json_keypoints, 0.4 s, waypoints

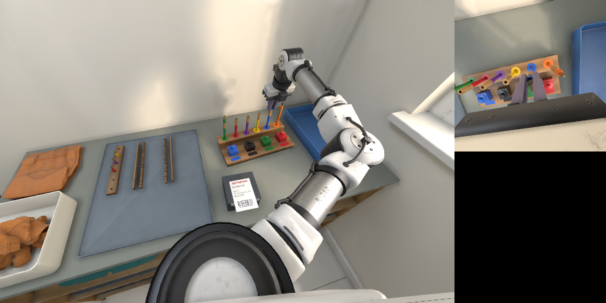R 861 -246 990, 20 4 -98, 26 -97 1, 11. Base. Camera 245 -6 1463, 62 -5 -78, -7 -100 0
{"arm": {"points": [836.8, -251.5, 1107.7, 857.1, -231.3, 990.1, 865.2, -261.4, 990.5]}, "base": [0.0, 0.0, 0.000]}

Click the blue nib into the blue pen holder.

{"arm": {"points": [837.0, -251.5, 1101.8, 858.7, -236.7, 984.3, 864.0, -256.1, 984.6]}}
